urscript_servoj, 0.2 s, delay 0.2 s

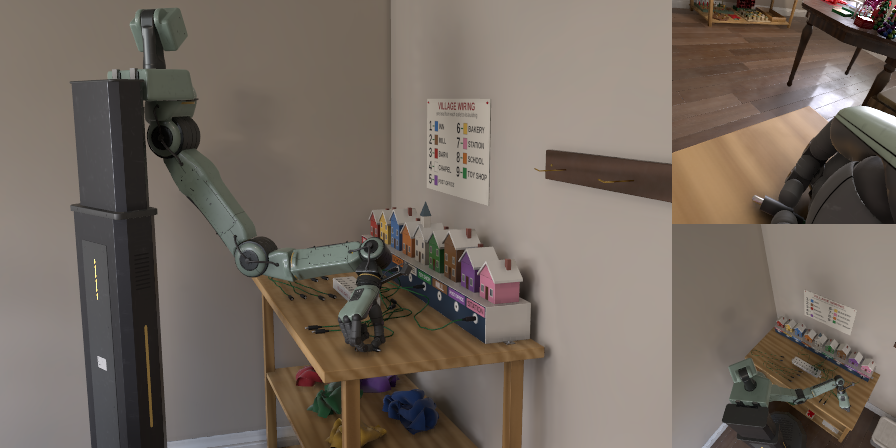R joints 65 31 70 -42 -99 112, 202 -623 -3, 0 -31 -95, -100 -2 1, 0, tips 22 42 127, 25 66 130, 8 53 79, -14 49 71. Torso joints 594. Base. Camera -1096 -1793 613, 70 69 -17, 70 -71 -2
servoj([1.1387, 0.5443, 1.2196, -0.7255, -1.7338, 1.9555])
rq_move(255)
set_thumb([0.022, 0.042, 0.127])
set_index([0.025, 0.066, 0.130])
set_middle([0.008, 0.053, 0.079])
set_ring([-0.014, 0.049, 0.071])
set_torso([0.594])
set_base([0.000, 0.000, 0.0000])

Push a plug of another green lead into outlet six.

servoj([1.1390, 0.5223, 1.2804, -0.7220, -1.7364, 1.9537])
set_thumb([0.024, 0.054, 0.121])
set_index([0.028, 0.054, 0.123])
set_middle([0.008, 0.054, 0.075])
set_ring([-0.014, 0.051, 0.067])
set_base([0.000, 0.000, 0.0006])
